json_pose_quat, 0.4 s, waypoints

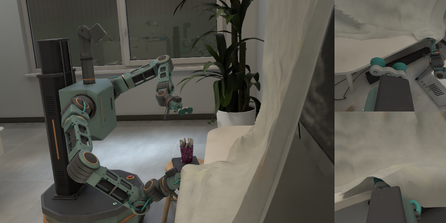R 615 -546 603, 81 -30 50, -34 -94 0, 40. L 548 -58 705, 70 -68 -22, -70 -71 0, 40. Camera 727 -1664 1114, -16 96 -24, 99 15 -6
{"right": {"position": [0.615, -0.546, 0.603], "rotation": [0.151, 0.493, -0.087, 0.852], "gripper": 0.040}, "left": {"position": [0.548, -0.058, 0.705], "rotation": [0.236, 0.723, -0.295, 0.578], "gripper": 0.040}}

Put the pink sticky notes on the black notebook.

{"right": {"position": [0.623, -0.540, 0.660], "rotation": [0.152, 0.485, -0.085, 0.857]}}
